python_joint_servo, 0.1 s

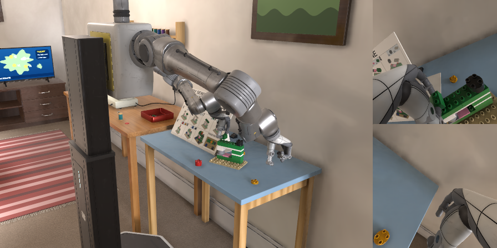R joints 6 80 -51 114 13 -35 74, 491 -461 111, 0 0 -100, 100 0 0, 28, tips 15 20 122, 17 81 123, 7 47 80, -11 43 71. L joints 62 8 -95 99 30 -103 132, 501 -110 118, 0 0 -100, -91 -40 0, 14, tips 16 -29 122, 18 -70 123, 7 -48 67, -11 -47 60. Torso joints 816. Base. Camera -512 -1299 687, 53 79 -31, 83 -56 -1
right.servo_j([0.112, 1.391, -0.890, 1.989, 0.229, -0.606, 1.288])
right.gripper.move(0.028)
right.move_thumb(0.015, 0.020, 0.122)
right.move_index(0.017, 0.081, 0.123)
right.move_middle(0.007, 0.047, 0.080)
right.move_ring(-0.011, 0.043, 0.071)
left.servo_j([1.083, 0.135, -1.658, 1.720, 0.529, -1.797, 2.311])
left.gripper.move(0.014)
left.move_thumb(0.016, -0.029, 0.122)
left.move_index(0.018, -0.070, 0.123)
left.move_middle(0.007, -0.048, 0.067)
left.move_ring(-0.011, -0.047, 0.060)
torso.move(0.816)
base.move(0.000, 0.000, 0.000)

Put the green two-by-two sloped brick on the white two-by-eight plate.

right.move_middle(0.007, 0.048, 0.079)
right.move_ring(-0.011, 0.044, 0.070)
left.servo_j([1.079, 0.137, -1.661, 1.726, 0.525, -1.801, 2.315])
left.gripper.move(0.000)
left.move_thumb(0.017, -0.052, 0.114)
left.move_index(0.022, -0.048, 0.113)
left.move_middle(0.007, -0.048, 0.068)
left.move_ring(-0.011, -0.046, 0.061)
